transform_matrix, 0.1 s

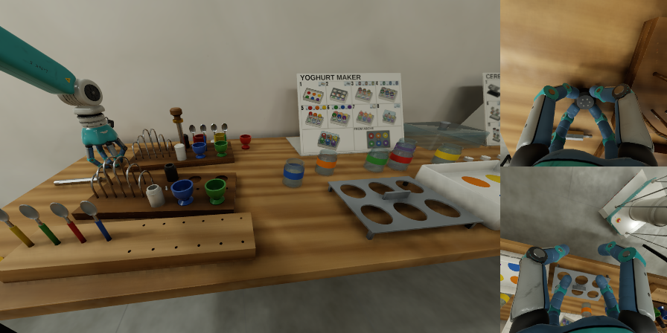R 388 -299 192, 1 1 -100, -2 100 1, 59, tips 0 -36 123, 36 0 123, 0 36 123, -36 0 123. L 425 647 13, 0 0 -100, 100 -9 0, 24, tips 0 21 121, 18 0 120, 0 -17 120, -20 0 120. Base. Head 24 30. Camera 159 37 285, 79 35 -50, 41 -91 0
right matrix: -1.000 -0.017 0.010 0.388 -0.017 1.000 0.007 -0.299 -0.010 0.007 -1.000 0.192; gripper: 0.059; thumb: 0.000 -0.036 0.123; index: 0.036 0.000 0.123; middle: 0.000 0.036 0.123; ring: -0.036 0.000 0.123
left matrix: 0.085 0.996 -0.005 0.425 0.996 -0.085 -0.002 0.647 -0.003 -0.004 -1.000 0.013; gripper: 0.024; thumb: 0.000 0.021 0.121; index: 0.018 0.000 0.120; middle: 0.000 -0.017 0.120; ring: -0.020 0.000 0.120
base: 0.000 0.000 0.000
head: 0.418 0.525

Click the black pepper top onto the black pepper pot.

right matrix: -1.000 -0.017 0.010 0.389 -0.017 1.000 0.007 -0.299 -0.010 0.007 -1.000 0.191; thumb: 0.000 -0.037 0.123; index: 0.037 0.000 0.123; middle: 0.000 0.037 0.123; ring: -0.037 0.000 0.123
left matrix: 0.085 0.996 -0.005 0.424 0.996 -0.085 -0.002 0.647 -0.003 -0.005 -1.000 0.019; gripper: 0.010; thumb: 0.000 0.001 0.111; index: -0.007 0.000 0.105; middle: 0.000 0.007 0.106; ring: 0.007 0.000 0.104
head: 0.416 0.525
